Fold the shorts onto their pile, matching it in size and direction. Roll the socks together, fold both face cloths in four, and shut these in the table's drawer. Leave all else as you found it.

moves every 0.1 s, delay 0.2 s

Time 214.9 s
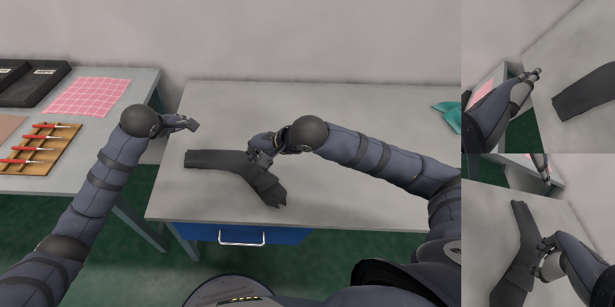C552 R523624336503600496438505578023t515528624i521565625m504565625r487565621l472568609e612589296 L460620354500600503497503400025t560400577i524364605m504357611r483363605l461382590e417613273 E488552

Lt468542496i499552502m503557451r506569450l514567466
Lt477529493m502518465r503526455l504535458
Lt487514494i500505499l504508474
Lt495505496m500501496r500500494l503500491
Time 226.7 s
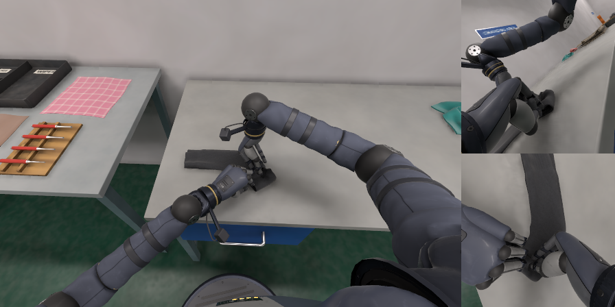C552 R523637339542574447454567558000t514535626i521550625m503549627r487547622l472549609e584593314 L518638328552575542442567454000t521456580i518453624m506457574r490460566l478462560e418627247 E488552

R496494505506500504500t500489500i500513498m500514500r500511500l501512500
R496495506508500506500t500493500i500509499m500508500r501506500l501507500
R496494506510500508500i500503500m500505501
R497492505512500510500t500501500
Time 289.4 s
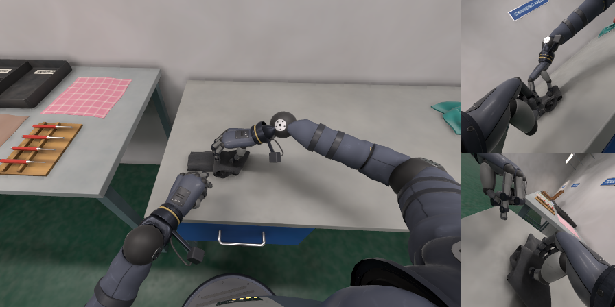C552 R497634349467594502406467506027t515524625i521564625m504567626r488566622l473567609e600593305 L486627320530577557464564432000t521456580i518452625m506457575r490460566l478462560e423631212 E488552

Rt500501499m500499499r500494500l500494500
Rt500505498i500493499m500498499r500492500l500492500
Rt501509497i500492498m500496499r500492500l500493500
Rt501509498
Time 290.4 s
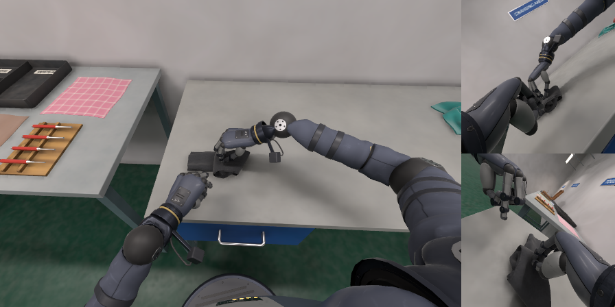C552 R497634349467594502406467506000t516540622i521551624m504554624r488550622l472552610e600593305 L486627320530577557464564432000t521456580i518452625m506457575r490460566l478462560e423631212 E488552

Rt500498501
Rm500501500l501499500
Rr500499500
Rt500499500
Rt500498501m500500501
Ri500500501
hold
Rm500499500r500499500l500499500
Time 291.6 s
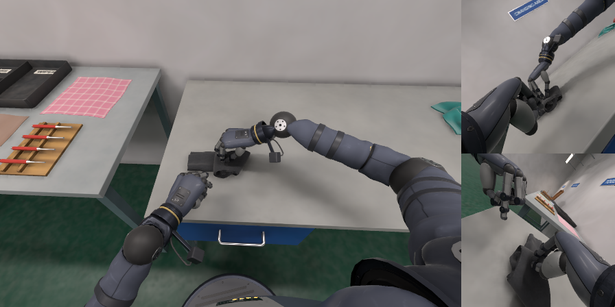C552 R497634349467594502406467506000t515537624i521550625m504553625r488547622l473549610e600593305 L486627320530577557464564432000t521456580i518452625m506457575r490460566l478462560e423631212 E488552

R498496501499499487500i499493497
R498496501499500486500t502511496i499492497m500498499
R499497502500500486500
R499497501500499486500
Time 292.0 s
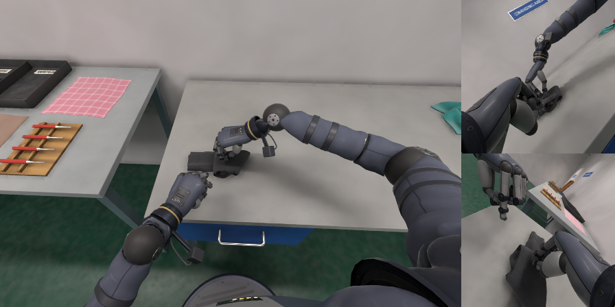C552 R497633350482598501402482505000t514542623i521550625m504550624r488547622l473549610e597590309 L486627320530577557464564432000t521456580i518452625m506457575r490460566l478462560e423631212 E488552

R500500500500500500500
Ri500491497
Ri500492497r500502500l500501500
Ri500491496r499500500l500500499
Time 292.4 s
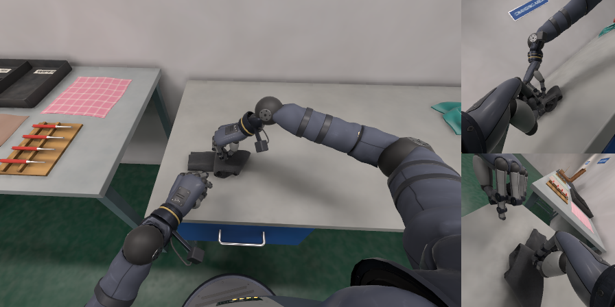C552 R497633350492600501400492505000t514542623i520550626m504549624r488547622l473549610e594587313 L486627320530577557465564432000t521456580i518452625m506457575r490460566l478462560e423631212 E488552

Rm501498500
Rm501497499r500499500
Rt503512496r501502500l500501501
R501498500500500501500t502506498i500501500m500503501r500507501l498505502
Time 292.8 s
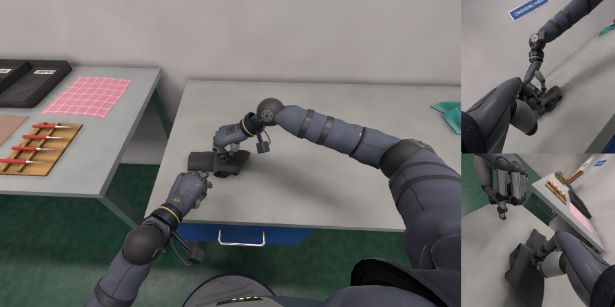C552 R497633350490599501401490505000t514541623i521548625m504549624r487547622l473549609e595587312 L486627320530577557464564432000t521456580i518452625m506457575r490460566l478462560e423631212 E488552

R500495500500501502500t501486502i502520504m499518503r499519503l496520504
R500494499t501466502i501538503m499536503r499536502l499531501
R499495499t501461501i500543500m500537500r500536499l500534497
Ri498530497r501524497l503523496
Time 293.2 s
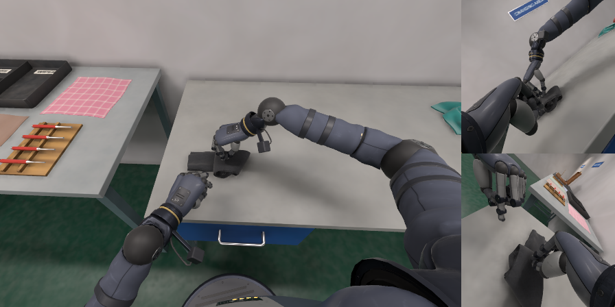C552 R497631350488599501401488506008t515535624i522556627m504560627r487560624l469562612e595587312 L486627320530577557464564432000t521456580i518452625m506457575r490460566l478462560e423631212 E488552

R499500500m500512498r501512498l502514496
Rm500505499r501505499l502507498
hold
R500501500i500501500
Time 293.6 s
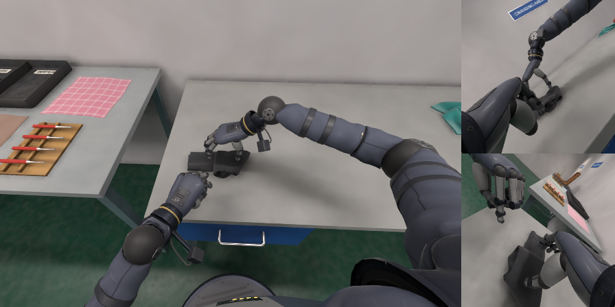C552 R496631350488599501401488506076t515501625i521592626m504592626r487592622l472592608e595587312 L486627320530577557464564432000t521456580i518452625m506457575r490460566l478462560e423631212 E488552

hold
hold
R500501499
R500504499
R500507500
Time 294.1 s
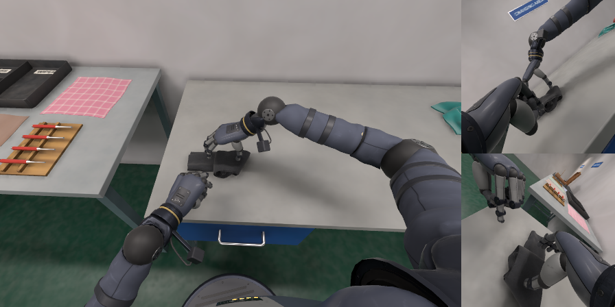C552 R496631350488599501401488506078t515500624i521593626m504593625r488593622l472595607e595587312 L486627320530577557464564432000t521456580i518452625m506457575r490460566l478462560e423631212 E488552

R500509500
R500511500500500501500
R500512500
R500510500
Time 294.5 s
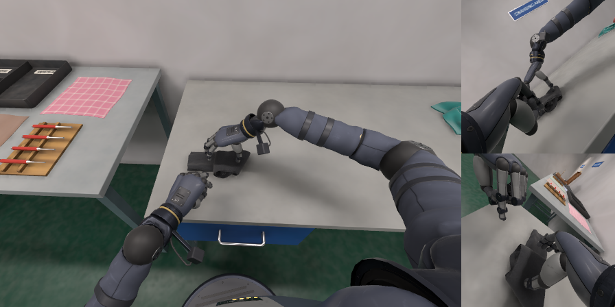C552 R496634350488599501401488506078t515500624i521593626m504593625r488593622l472595607e595588312 L486627320530577557464564432000t521456580i518452625m506457575r490460566l478462560e423631212 E488552

R499506500
R499504500
hold
Rt500501500
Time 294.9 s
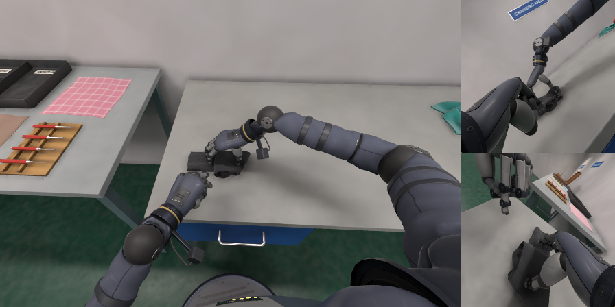C552 R496638350487599501401487506079t515500624i521593626m504593625r488593622l472595607e595590311 L486627320530577557464564432000t521456580i518452625m506457575r490460566l478462560e423631212 E488552

hold
Rm500499500l500497501
Rt500506500i500496500m500495500r500495500l500489502
hold
Ri500496500m500495500r500495500l500492501
Rt500506500i500496500m500495500r500495500l500494500
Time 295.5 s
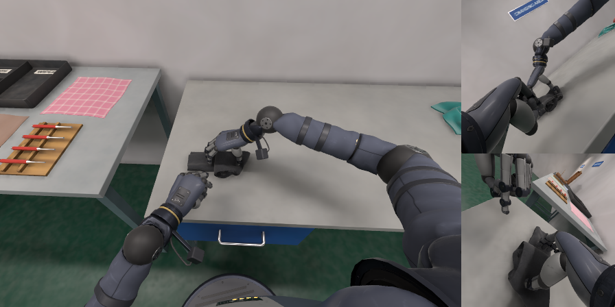C552 R496638350488599501401488506077t515500624i521593626m504592625r488592622l472590608e594590311 L486627320530577557464564432000t521456580i518452625m506457575r490460566l478462560e423631212 E488552

Ri500496500m500495500r500495500l500494500
Rt500506500i500496500m500495500r500495500l500495500
Rt500506500i500496500m500495500r500495500l500494500
Rt500506500i500496500m500495500r500495500l500495500
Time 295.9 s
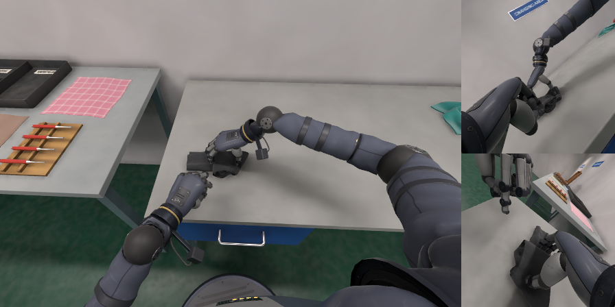C552 R496638350488599501401488506065t515506624i521587626m504585625r488585622l472580609e594590311 L486627320530577557464564432000t521456580i518452625m506457575r490460566l478462560e423631212 E488552

Rt500506500i500496500m500495500r500495500l500495500
Rt500505500i500495500m500495500r500495500l500495500
Rt500505500i500495500m500495500r500495500l500495500
Rt500505500i500495500m500495500r500495500l500495500
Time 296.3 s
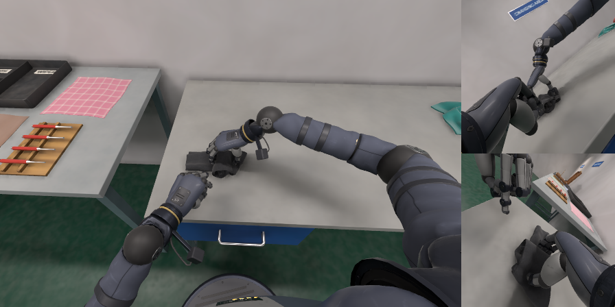C552 R496638350488599501401488506055t515511624i521583626m504580625r488580622l472574609e594590311 L486627320530577557464564432000t521456580i518452625m506457575r490460566l478462560e423631212 E488552

Rt500505500i500495500m500495500r499495500l500495500
Rt500505500i500495500m500495500r499495500l500495500
Rt500505500i500494500m500495500r500495500l500495500
Rt500505500i500494500m500495500r500495500l500495500
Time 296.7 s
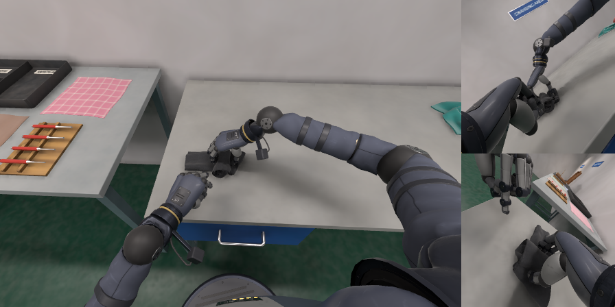C552 R496638350488599501401488506043t515516624i521576626m504573625r488573622l472567609e594590311 L486627320530577557464564432000t521456580i518452625m506457575r490460566l478462560e423631212 E488552

Rt500505500i500494500m500495500r500495500l500495500
Rt500505500i500494500m500495500r500495500l501495500
Rt500505500i500494500m500495500r500494500l501495500
Rt500506500i500494500m500494500r500494500l500495500
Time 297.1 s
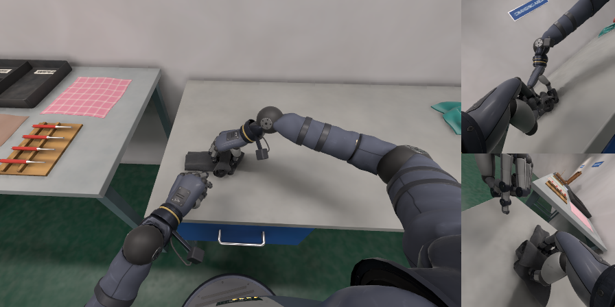C552 R496638350488599501401487506032t515521624i521569626m504567625r487566622l472560609e594590311 L486627320530577557464564432000t521456580i518452625m506457575r490460566l478462560e423631212 E488552

Rt500506500i500493500m500494500r500494500l500495500
Rt500506500i500493500m500494500r500494500l500495500
Rt500507499i500492499m500494499r500494500l500495500
Rt501508499i500492499m500493499r500494500
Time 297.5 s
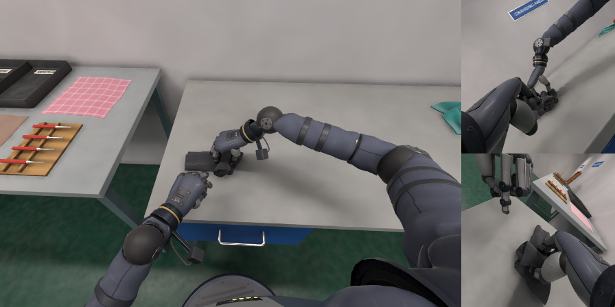C552 R496638350487599501401487506021t515526625i521562626m504561626r487559622l472554609e594590311 L486627320530577557464564432000t521456580i518452625m506457575r490460566l478462560e423631212 E488552

Rt501506499i500492499m500493499r500494499
Rt501503499i500492499m500494499r500493499
Ri500491498m500493499
Ri500496499m500493499
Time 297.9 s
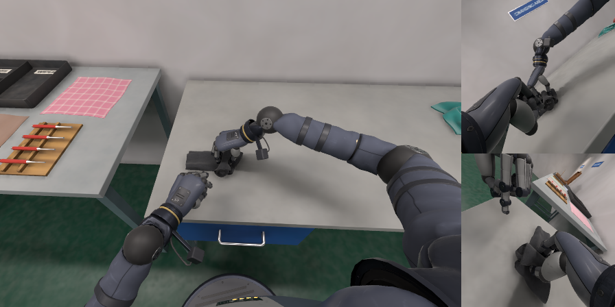C552 R496638350487599501401487506014t515527625i521557627m504555626r487553622l472549609e594590311 L486627320530577557464564432000t521456580i518452625m506457575r490460566l478462560e423631212 E488552

Rt500507499i500495499m500498499
Rt501513498i499493498m501498498
Rt501517497i499490497m501497498
Rt501517497m501495498
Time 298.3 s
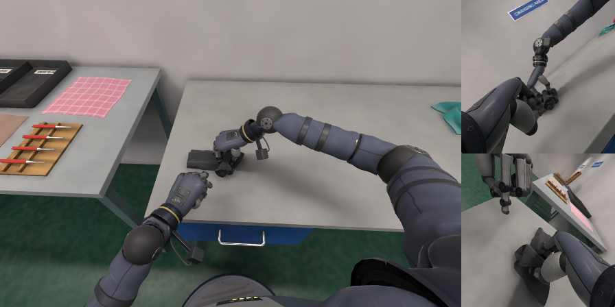C552 R496638350487599501401487506013t515524625i521554627m503551627r487548622l472549609e594590311 L486627320530577557464564432000t521456580i518452625m506457575r490460566l478462560e423631212 E488552

Rt501517496
Rt501517496i499490497m500494498
Rt502521495i499488496m500493497
Rt502522494
Ri499488496
hold
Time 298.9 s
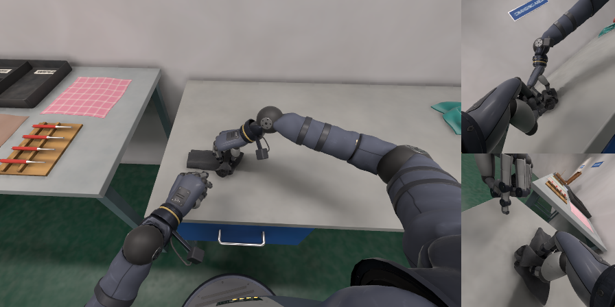C552 R496638350487599501401487506010t515527625i522552626m504552627r487549622l472549609e594590311 L486627320530577557464564432000t521456580i518452625m506457575r490460566l478462560e423631212 E488552

Rm501493497
Rt502523494
Rm500492497
hold
Ri497488495
R500500500499500498500
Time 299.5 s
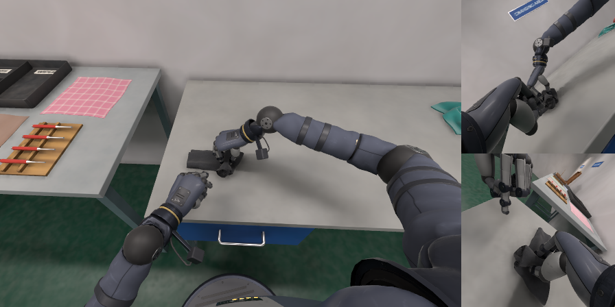C552 R496638350487599501401487506010t515526626i523551626m503551627r487549622l472549609e594590311 L486627320530577557464564432000t521456580i518452625m506457575r490460566l478462560e423631212 E488552

R500499500499500495500
R499497501500500491500t503524494
R498495501500500488500
R498494501499499486500
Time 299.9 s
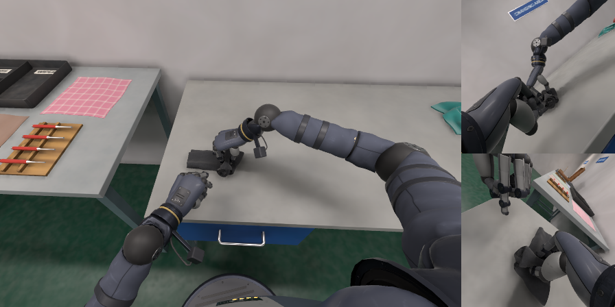C552 R496638350493600500400493506009t514525626i520549625m503550627r487549622l472549609e593589312 L486627320530577557464564432000t521456580i518452625m506457575r490460566l478462560e423631212 E488552

R498494501499499485500t503525493
R498495501499499486500
R498496501499499486500
R498496501500500485500
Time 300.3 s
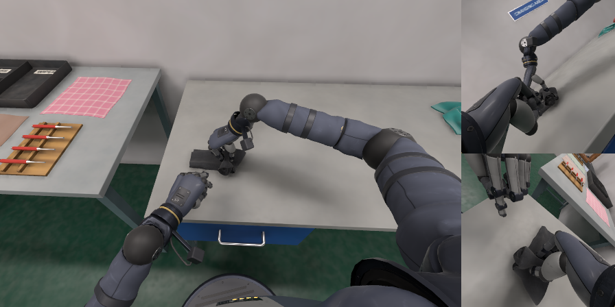C552 R496635350514599499401514505009t514525626i520548625m503550627r487549622l472549609e586585318 L486627320530577557464564432000t521456580i518452625m506457575r490460566l478462560e423631212 E488552

R499497501500500485500
R499498500500499485500
R498498500499499485500e476487510
R498498501499500486500
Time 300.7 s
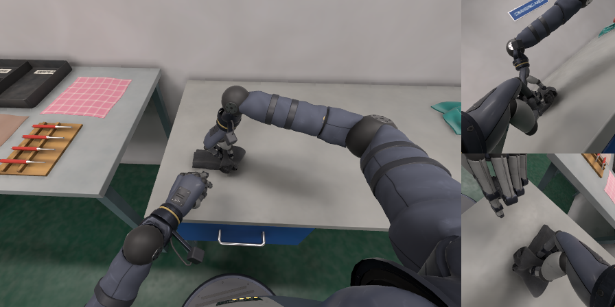C552 R497634350536593498407536504009t514525626i520548625m503549627r487549622l472549609e577580323 L486627320530577557464564432000t521456580i518452625m506457575r490460566l478462560e423631212 E488552

R499499501500499486500
R499500500500499485500
R499500500500500485500
R499501500500500485500
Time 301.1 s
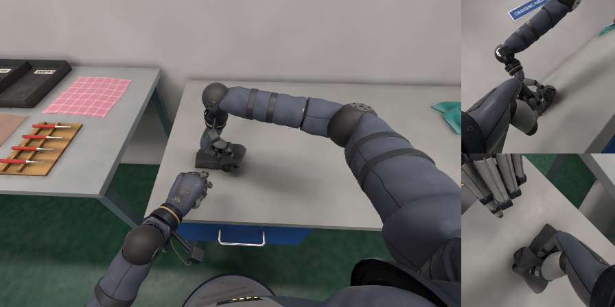C552 R497633351556583498417556502009t514525626i520548625m503549626r487548622l472549609e566575327 L486627320530577557464564432000t521456580i518452625m506457575r490460566l478462560e423631212 E488552

R499502500499499485500
R499503500499499486500
R499503500500499486500
R500503500500499485500
